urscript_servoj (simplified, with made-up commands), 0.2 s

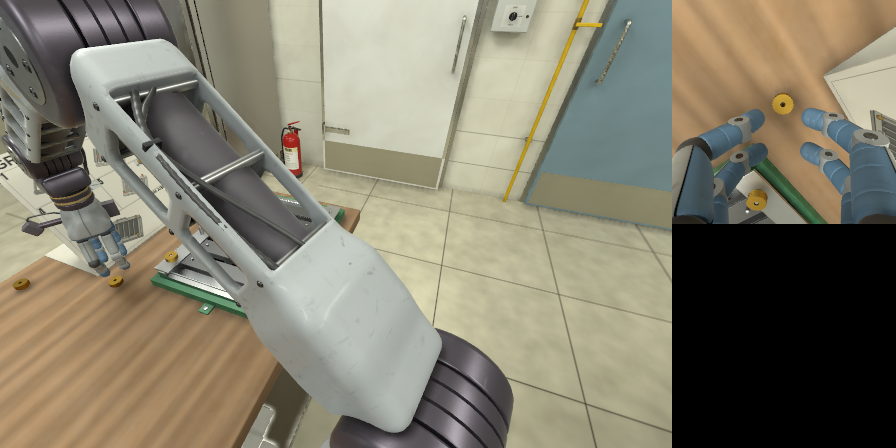R joints -9 46 77 1 56 21, 948 104 67, -1 1 -100, 98 -22 -1, 33, tips 19 -25 147, 18 24 147, -18 24 146, -18 -25 146. Torso joints 392. Base. Camera 277 126 535, 53 -58 -62, -74 -67 0
servoj([-0.1539, 0.8100, 1.3523, 0.0094, 0.9857, 0.3687])
rq_move(188)
set_thumb([0.019, -0.025, 0.147])
set_index([0.018, 0.024, 0.147])
set_middle([-0.018, 0.024, 0.146])
set_ring([-0.018, -0.025, 0.146])
set_torso([0.392])
set_base([0.000, 0.000, 0.0000])

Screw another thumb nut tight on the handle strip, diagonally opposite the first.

servoj([-0.1494, 0.8179, 1.3397, 0.0136, 0.9862, 0.0653])
set_thumb([0.018, -0.025, 0.146])
set_index([0.018, 0.024, 0.146])
set_middle([-0.018, 0.023, 0.146])
set_ring([-0.018, -0.024, 0.146])
set_base([0.000, 0.000, -0.0001])
